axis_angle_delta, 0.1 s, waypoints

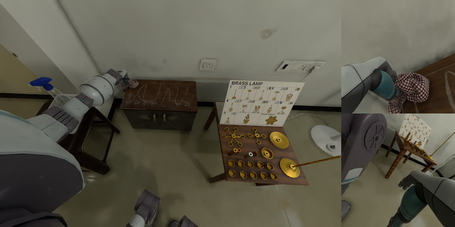R 107 -303 341, 1 0 -100, 100 0 1, 119, tips 21 -14 152, 30 130 154, 6 130 155. L 751 759 430, 16 12 -98, -78 -60 -20, 0, tips 21 -46 154, 30 -64 155, 6 -61 153. Base. Head 30 58. Camera 237 34 1214, 46 26 -85, 50 -87 0

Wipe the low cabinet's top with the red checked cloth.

right position: 0.1 0.0 0.1; rotation: -0.02 -0.21 -0.98 0.8; thumb: 0.0 0.0 0.0; index: 0.0 0.0 0.0; middle: 0.0 0.0 0.0
left position: 1.1 -2.3 -0.5; rotation: -0.08 0.99 0.08 0.1; thumb: 0.6 -3.8 -1.8; index: -0.2 2.7 -1.3; middle: 0.1 0.8 -0.4
base: 0.0 0.0 0.0
head: -0.1 0.0
